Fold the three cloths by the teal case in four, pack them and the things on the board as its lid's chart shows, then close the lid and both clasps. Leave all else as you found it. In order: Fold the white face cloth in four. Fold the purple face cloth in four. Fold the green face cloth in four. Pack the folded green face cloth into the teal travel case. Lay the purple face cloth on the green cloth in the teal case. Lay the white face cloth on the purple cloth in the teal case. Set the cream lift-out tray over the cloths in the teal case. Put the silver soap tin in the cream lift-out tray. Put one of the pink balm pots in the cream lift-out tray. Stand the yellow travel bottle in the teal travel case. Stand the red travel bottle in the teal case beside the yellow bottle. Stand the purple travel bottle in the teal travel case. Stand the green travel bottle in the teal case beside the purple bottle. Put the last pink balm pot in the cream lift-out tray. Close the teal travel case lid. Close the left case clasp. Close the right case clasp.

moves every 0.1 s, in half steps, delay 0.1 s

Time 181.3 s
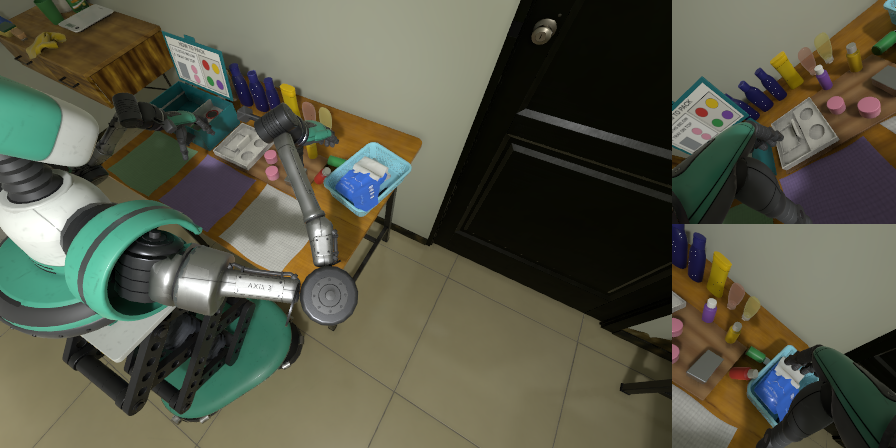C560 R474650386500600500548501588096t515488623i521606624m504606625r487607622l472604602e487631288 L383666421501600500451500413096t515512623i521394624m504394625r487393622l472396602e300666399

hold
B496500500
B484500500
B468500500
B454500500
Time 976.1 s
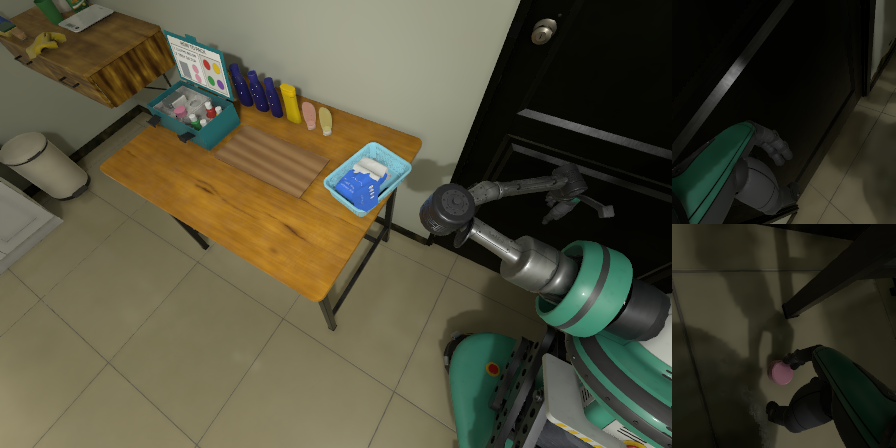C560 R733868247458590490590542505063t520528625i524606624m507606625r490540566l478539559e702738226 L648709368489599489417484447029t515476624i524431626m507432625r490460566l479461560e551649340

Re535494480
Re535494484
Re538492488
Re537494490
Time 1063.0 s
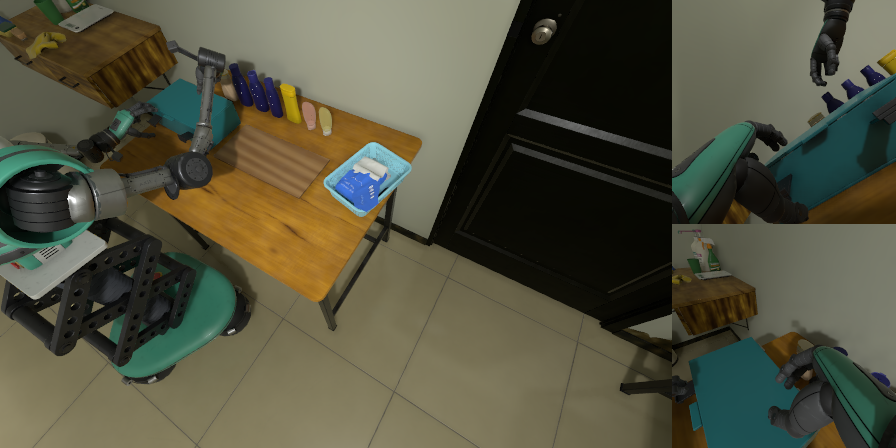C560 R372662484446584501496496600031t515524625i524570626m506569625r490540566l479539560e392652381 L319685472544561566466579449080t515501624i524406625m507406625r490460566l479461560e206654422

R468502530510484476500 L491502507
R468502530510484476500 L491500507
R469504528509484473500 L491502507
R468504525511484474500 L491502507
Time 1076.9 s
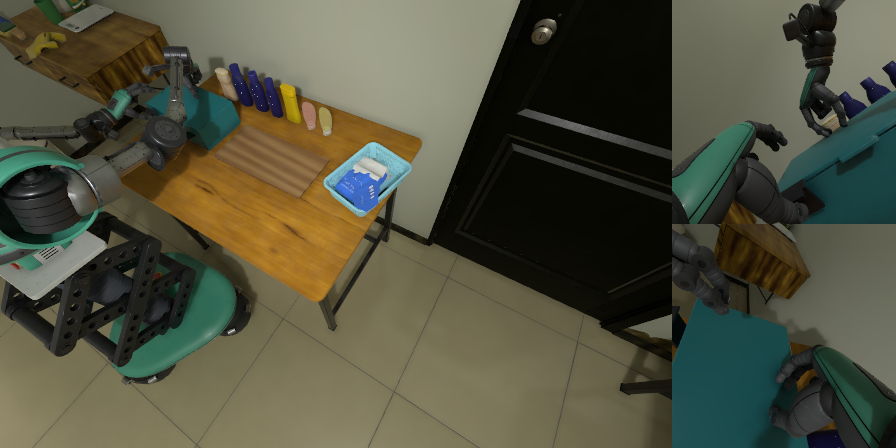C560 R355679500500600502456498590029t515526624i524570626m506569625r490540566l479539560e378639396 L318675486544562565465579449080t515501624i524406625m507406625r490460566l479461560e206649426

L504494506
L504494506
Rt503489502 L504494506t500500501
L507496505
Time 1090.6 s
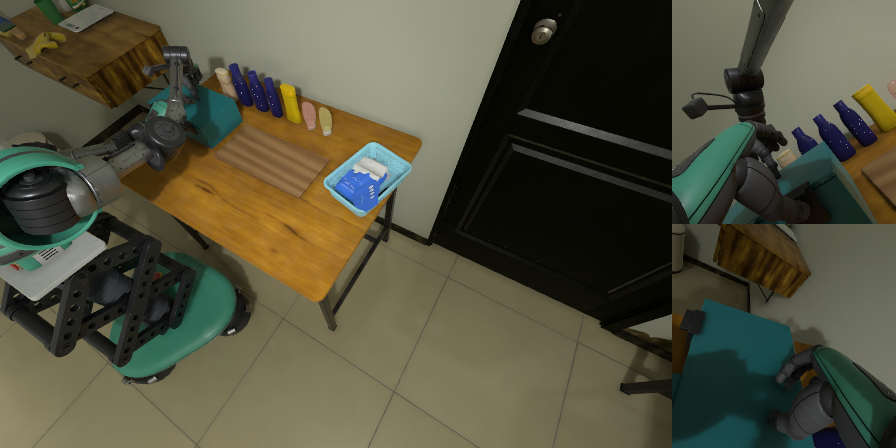C560 R355679499500600501456499590033t514521624i524569625m506569625r490540566l479539560e378639396 L361674465544563564465578448079t518500625i524406625m507406625r490460566l479461560e245675423

Rt506508500
Rt506509500
L499498513t495479500
Rt507509499 L494498508t494479499
Rt507510499 L490498502
Rt507510498 L489494495
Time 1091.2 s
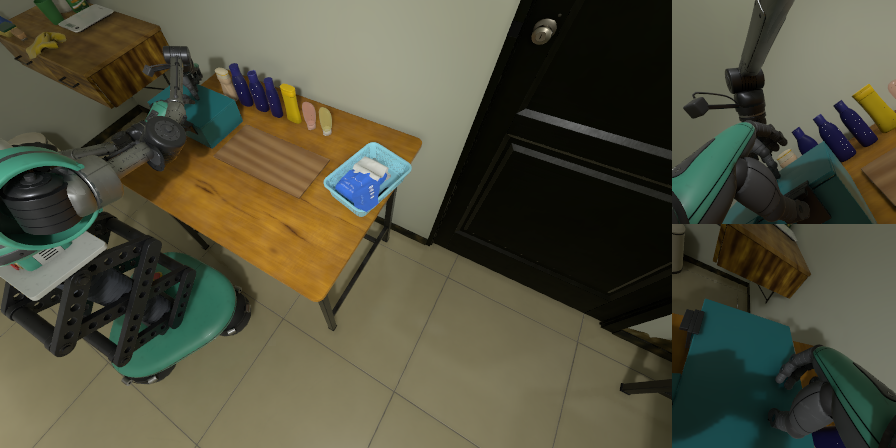C560 R356678499500600501456499590033t514522625i524569625m506569625r490540566l479539560e378638396 L360674465544563564465578448078t517498625i524406625m507406625r490460566l479461560e245676423

Rt506511498 L490490493t494484499
R495524502 L490484493t495487500e493494506
R496522500 L493478497t496489500
Rt502505500 L497476503t496491500
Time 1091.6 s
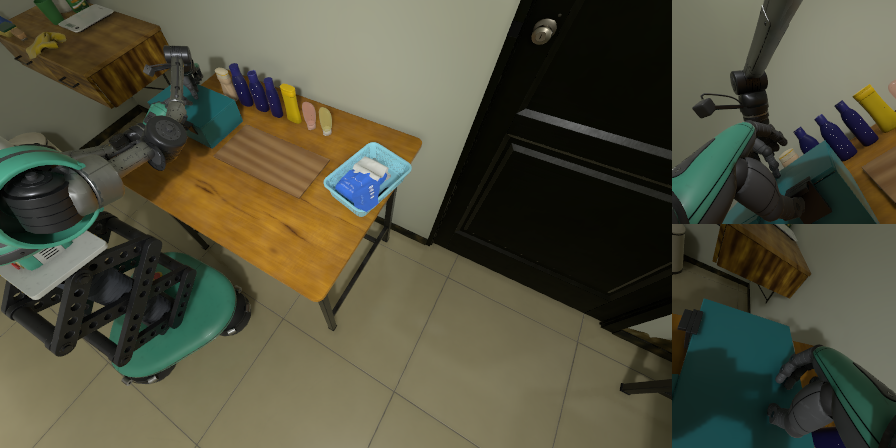C560 R355679500500600501455499590027t518527624i524569625m506569625r490540566l479539560e378639396 L359673463544562565466579449072t514493625i524406625m507406625r490460566l479461560e243676423

Rt501503500 L498482506t497490500
Rt500500501 Lt498490500
R499522502t501499501 L501498507t500492500
R499524502t501498501 Lt500493500
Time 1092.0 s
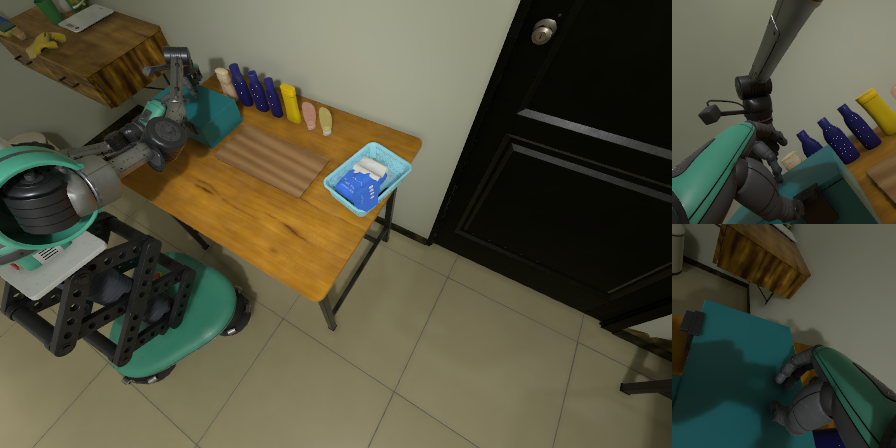C560 R355679499500600502455498590024t517530623i524569625m506569625r490540566l479539560e378639396 L358670462544562565466579449075t512496625i524406625m507406625r490460566l479461560e243675423

Rt500497501 Lt501494500
R499528502t500496501 Lt502494500
R502530501t500495501 Lt502495501
R502534501t500494501 Lt502495501
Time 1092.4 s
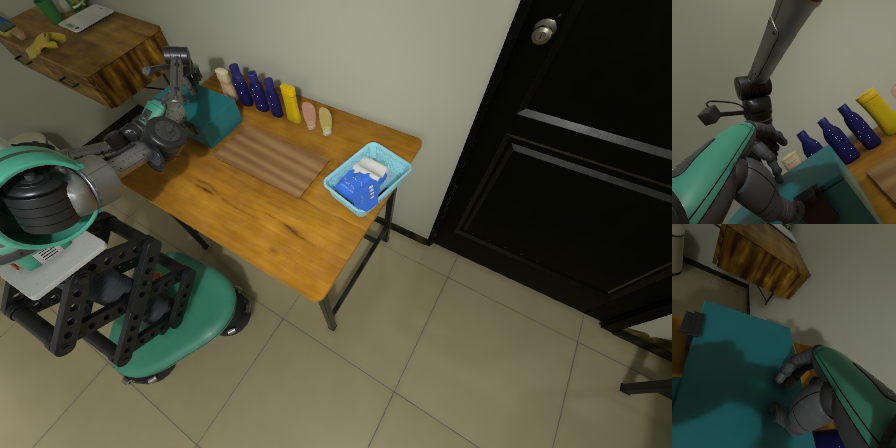C560 R355679500499600502456498590025t517529624i524569625m506569625r490540566l479539560e378639396 L358670462544562565465579449076t513497624i524406625m507406625r490460566l479461560e243675423

Rt499494502 Lt502496501
R502536501t499493502 Lt502496500
Rt499492502 Lt503496500
Rt499492502 Lt503497500
R504538500t499491502
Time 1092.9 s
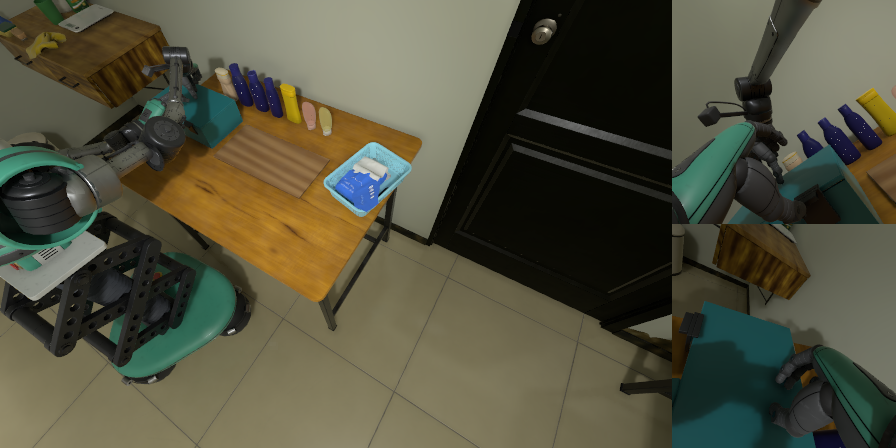C560 R354679500499600502456498590027t516528623i524569625m506569625r490540566l479539560e377639396 L358670463544561565465579449077t514498624i524406625m507406625r490460566l479461560e243675424

Lt503498501
Rt499491502
Rt499490502 Lt502499500
L504502506
Rt499489503 Lt502499500
L505504509
Rt499488502 Lt502499500
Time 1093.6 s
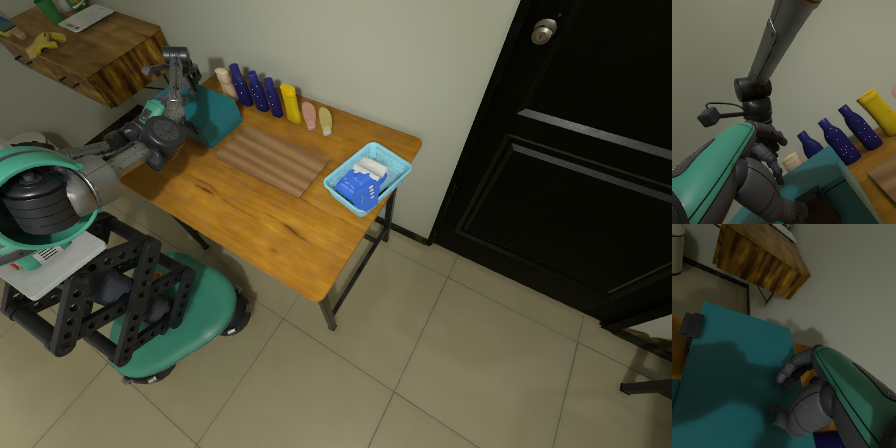C560 R354679500499600502456498590027t516527624i524569625m506569625r490540566l479539560e377639396 L358670463544561565465579449079t515499624i524406625m507406625r490460566l479461560e243675424

L505504509
Rt499487502
Rt499487502 L505504509
Rt499487502 L505504509t502498501
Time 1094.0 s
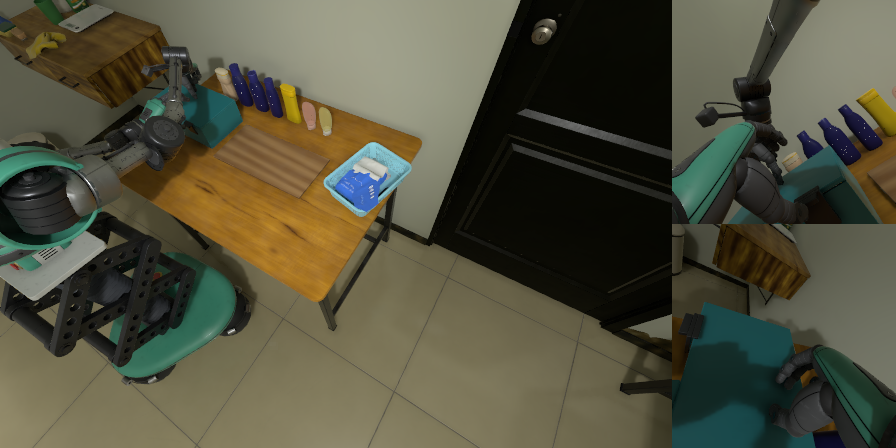C560 R354679500500600502456498590027t515527624i524569625m506569625r490540566l479539560e377639396 L358670463544562565465579449080t515501624i524406625m507406625r490460566l479461560e243675424

Rt499486502 L507504509
Lt502497501
hold
Rt500485502 L506506511t502495501
hold
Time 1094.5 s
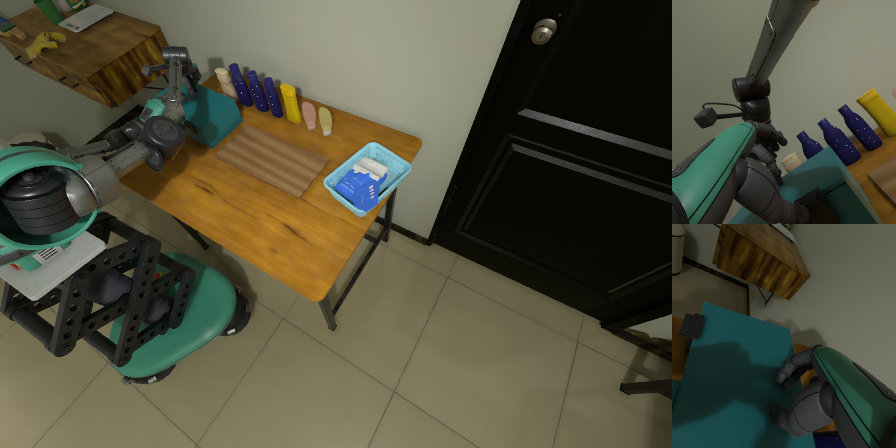C560 R354679500500600502456498590028t515527624i524569625m506569625r490540566l479539560e377639396 L359670463544562565465579449082t515503624i524406625m507406625r490460566l479461560e244675424

Rt500484502 L506506511t503494501
L508506512
Lt503493501
Rt500483502
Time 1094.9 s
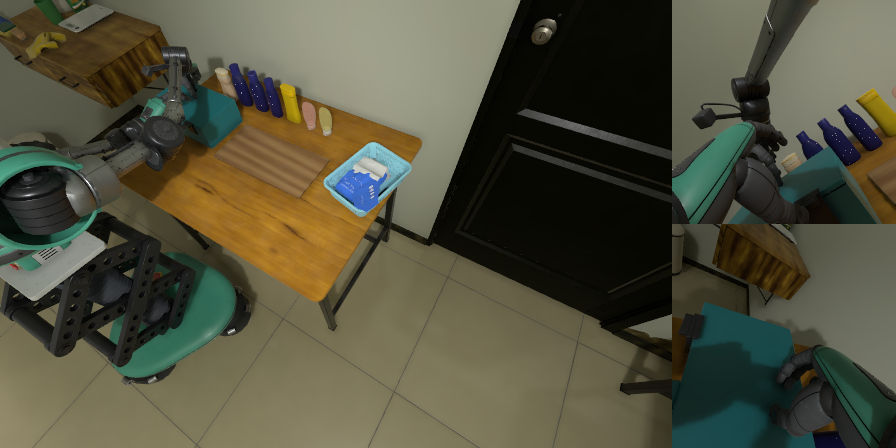C560 R354679500500600502456498590028t515527624i524569625m506569625r490540566l479539560e377639396 L359669464544562565465578449083t514504624i524406625m507406625r490460566l479461560e244675424

Lt504491502
hold
Rt500482501 Lt504490502
L505508513t504489501
Rt501482501
L507506514t504488501
R510540498
L509506515t504487502
Rt501482503
Rt501496501i500497499m500498499r500500499l500500499 L508506517t504486502
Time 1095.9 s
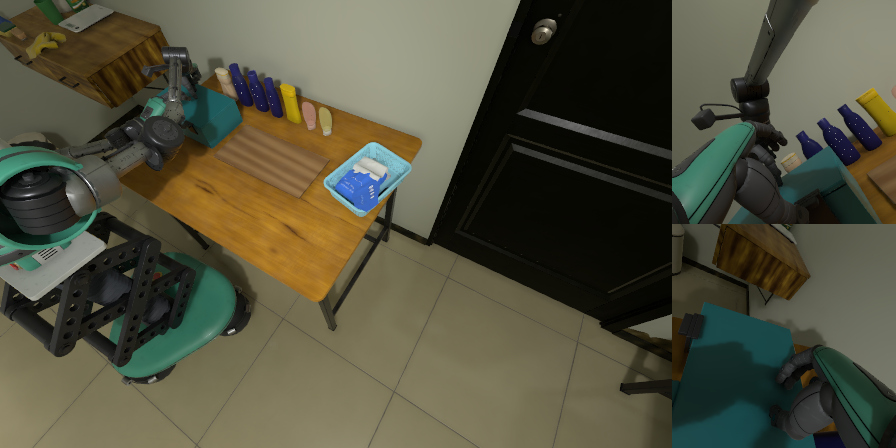C560 R354679500500600503456497590029t515526623i524570625m506569625r490540566l479539560e377639396 L359669464544562564465578448083t514504624i524406625m507406625r490460566l479461560e245675424

Rt501505500i499494499m500495499r500500497l500500497 L508508517t505485502
R508542497t501510498i499493498m500493498l501500497 L510508517t505484502
R506540501t501508499r500500497 Lt505484502
Rt501505500i500498500m500499499r500500497l501501498 L508508517t505484501
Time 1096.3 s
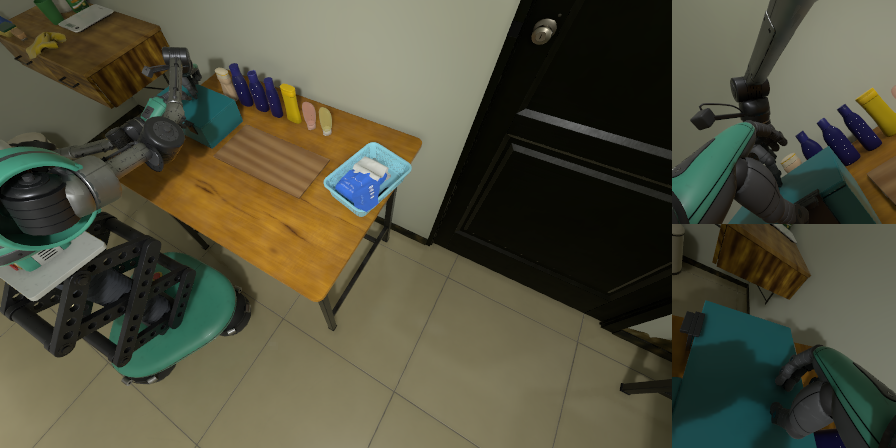C560 R354679499500600502456498590020t515530622i523565624m506565624r490540564l478539557e378639396 L360669464544563564464578448083t514503624i524406625m507406625r490460566l479461560e245675425

Rt500501501i500502501m500502500l501500498 L507508518t506483501
Rt500498502i501503501m500504501r500500497l500500498 L509508519
Rt500497502i501505501l500500498 Lt507483502
Rt500496502m500503501r500501499l500501499 Lt507482502
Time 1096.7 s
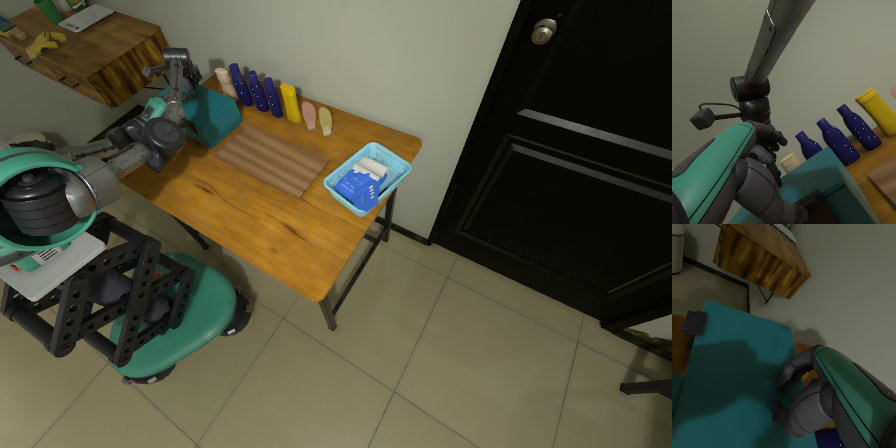C560 R355679499500600502456498590018t515531622i523563624m506565624r490540561l479540555e378639396 L360669464544563564464578448082t514503624i524406625m507406625r490460566l479461560e245675425

Rt500496502
Rt500495502i500503501r500501502l500500502 Lt507481502
Rm500501501r500500502 Li500499500
R505530504t500491503i500506502m500505502 L506508516t507487503i500494500m500494500
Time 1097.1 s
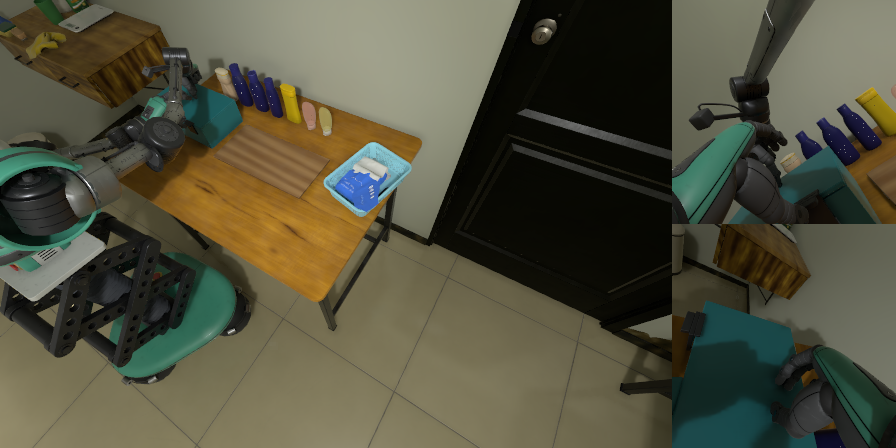C560 R354679499500600502456498590022t515530622i524567625m506567625r490541560l479540554e378639396 L360669464544563564464578448082t514503624i524406625m507406625r490460566l479461560e245675425

R505514504t500480504i500516503m500519503r500500502l500500502 L505508513t507492503i500492500m500488500
R505490504t500467502i501531501m500533501 L501508509t507495503i500493500
R506466502t500464500i501531499m500529500r500500502l500500502 L496508500t507496502i500494499
R508444497502502501500t500470495i500520497m500521497r500500502 L492506492t505497501
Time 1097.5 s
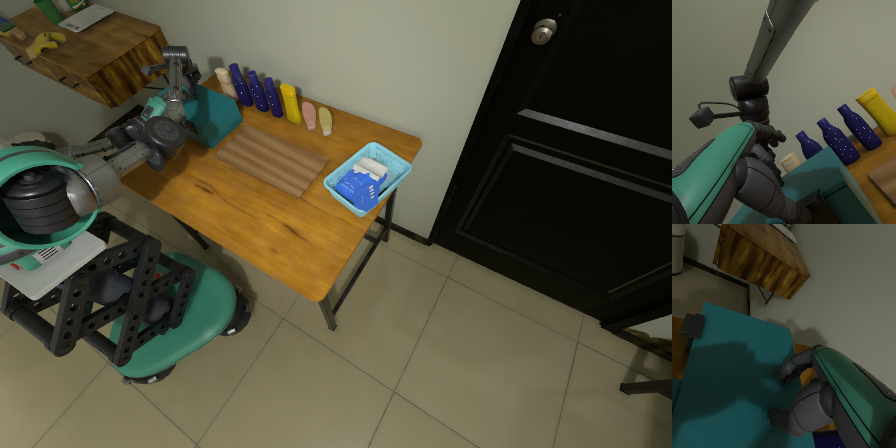C560 R354678500500600501456499590055t515514626i524583628m506586628r490541563l478540557e378639396 L359669464544563564464578448094t517505625i524397625m507395626r490460566l479461560e245675424

R511440489504506502500t500486497i499511497m500509498r500500502l500500501 L490502487t502499500
R522448479506510502500t500495499r500500502 L487500484t500502499
R536456467505510504500 L488500482t496507498
R549462456505510504500l501499501 L488500482t495508498
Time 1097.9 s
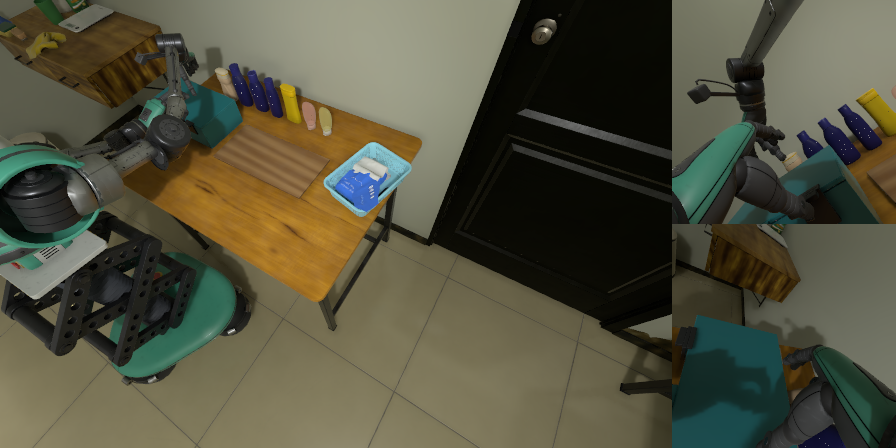C560 R357667498499600504459496591096t515487623i524605624m506606625r490541565l478540558e383638394 L358670462544562565465579449094t521503626i524394624m507394625r490460566l479461560e242675423

R556466450505512504500 L490498483t495507498e491498501
R558474446506512502500 L490500483
R553480446506512502500 L490498483499500502500
R550484449504512502500e547514450 L490498483497502503500
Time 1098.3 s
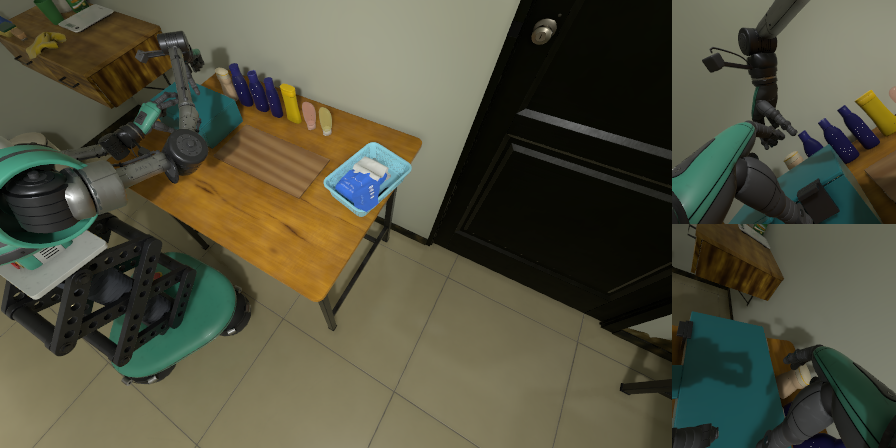C560 R368659488497600509467491594096t515488623i523606624m506606625r490541566l479539559e395642385 L355669459544561565466579449096t515512623i524394624m507394625r490460566l479461560e240675422

R545488450502514501500e543510451 L491498481494502504500
R544492447502514501500 L490496483494504504500
R543492444504514502500 L490496483494504504500
R544492443504514502500 L492494483494504504500
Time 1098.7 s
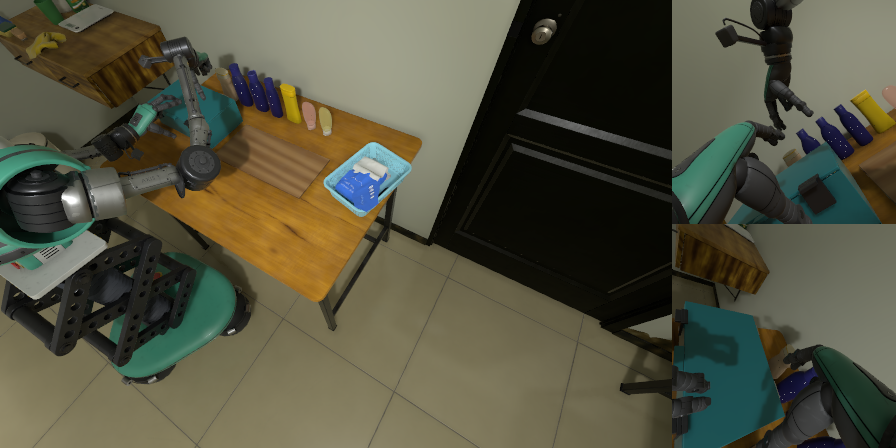C560 R378656478497599512477488596096t515488623i523606624m506606625r490541566l479539559e404645374 L353669455544565562463576447096t515512623i524394624m507394625r490460566l479461560e239675422

R544492443502514501500 L492494483493502506500
R542494442502514501500 L492494483493502506500
R542496442502514501500 L492494483493504506500
R542498442504516502500 L493492482494504504500
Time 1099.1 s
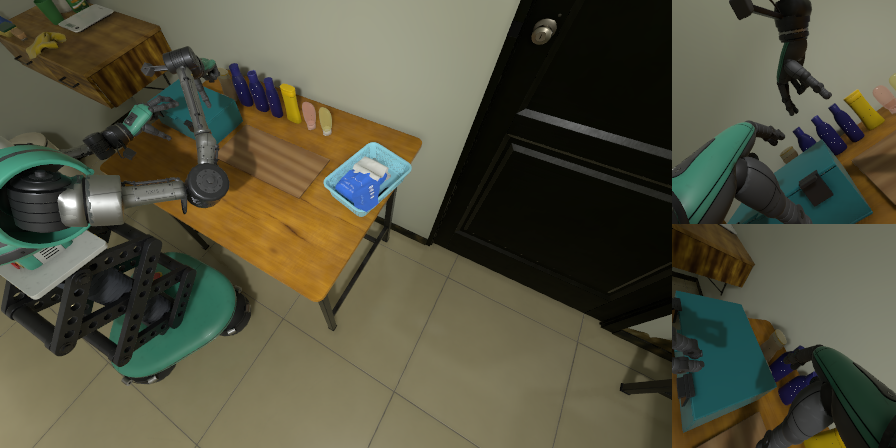C560 R387655466498599515487485598096t515488623i523606624m506606625r490541566l479539559e410648362 L351668451543569558459573445096t515512623i524394624m507394625r490460566l479461560e238675422

R540500441504516502500 L493492482494504504500
R540502441504516500500 L494492482493504506500
R539500443504514500500 L494490484493504506500
R539500443504514500500 L494490482493502506500
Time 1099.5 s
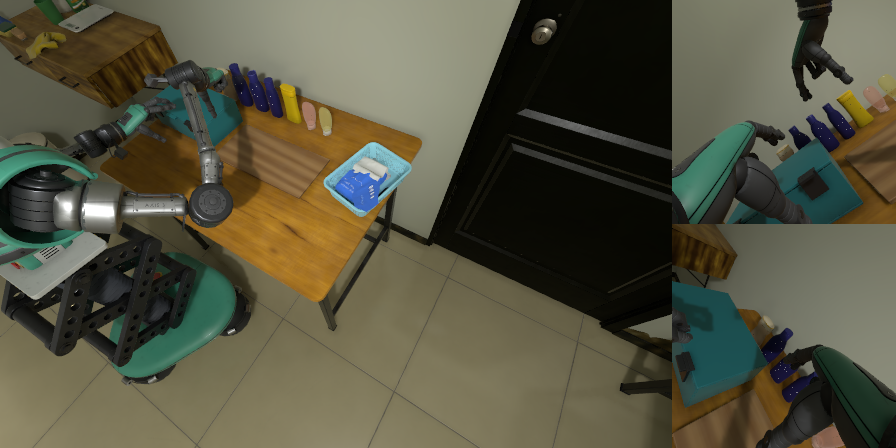C560 R397654452500598519500481598096t515488623i523606624m506606625r490541566l479539559e416649344 L350666447542573553454568443096t515512623i524394624m507394625r490460566l479461560e237675422

R538500440504516500500 L494490482494502504500
R533500447504514500500 L494492482494504504500
R526500459504510500500 L495492487
R515502476502506501500 L496496494497500503500
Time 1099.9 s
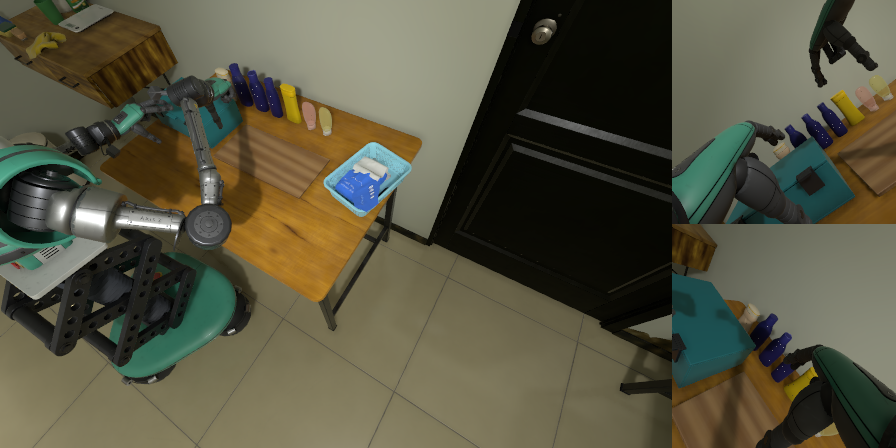C560 R404654442502597523509477597096t515488623i523606624m506606625r490541566l479539559e418647332 L349665444541577549451564441096t515512623i524394624m507394625r490460566l479461560e238675422

R506502492 L501498498497500501500e504496506
L502500501
hold
hold
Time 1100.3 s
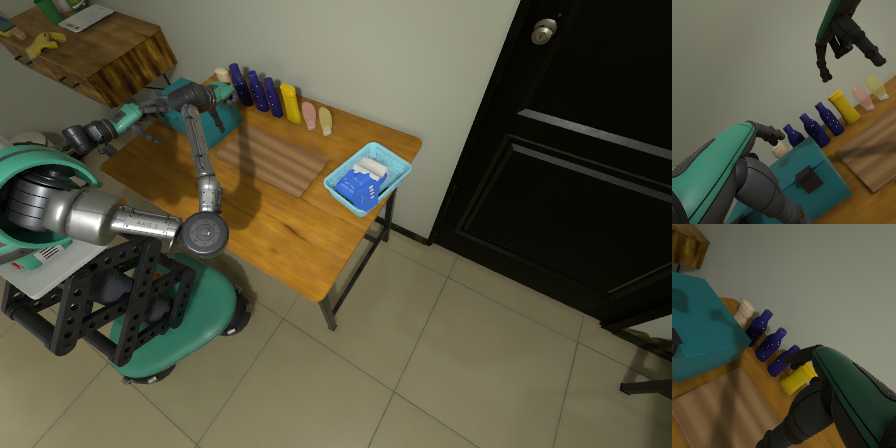C560 R406654439502597524512476596096t515488623i523606624m506606625r490541566l479539559e419646328 L348664443541578548450563440096t515512623i524394624m507394625r490460566l479461560e238674423

hold
L498500499
L497498497
hold
hold
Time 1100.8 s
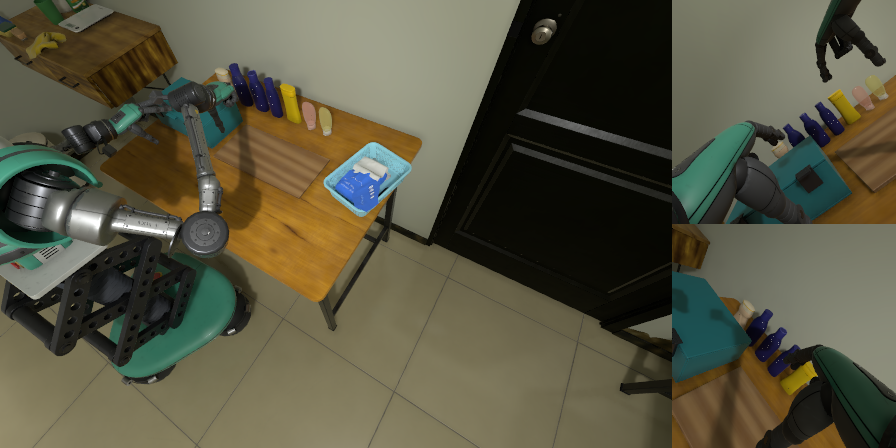C560 R406654439502597523512477597096t515488623i523606624m506606625r490541566l479539559e419646328 L348664442541578548450563440096t515512623i524394624m507394625r490460566l479461560e238674423

hold
hold
hold
hold
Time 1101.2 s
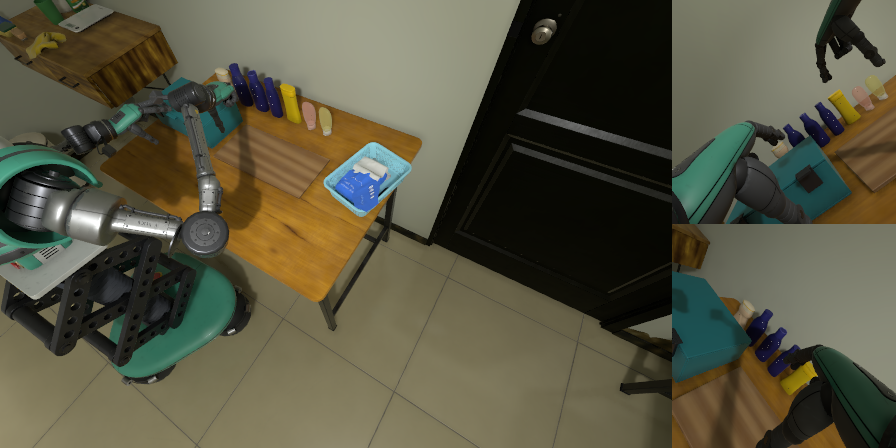C560 R406654439502597523512477597096t515488623i523606624m506606625r490541566l479539559e419646328 L348664442541578548450563440096t515512623i524394624m507394625r490460566l479461560e238674423

hold
hold
hold
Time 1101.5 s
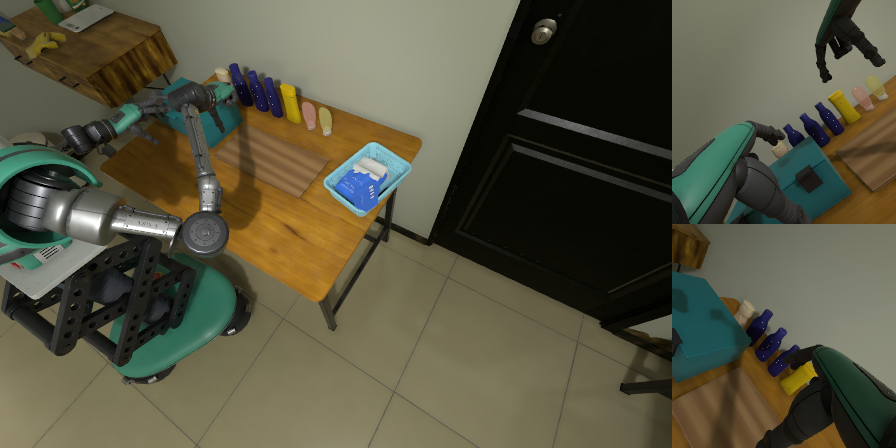C560 R406654439502597523512477597096t515488623i523606624m506606625r490541566l479539559e419646328 L348664442541578548450563440096t515512623i524394624m507394625r490460566l479461560e238674423

hold
hold
hold
hold
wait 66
done
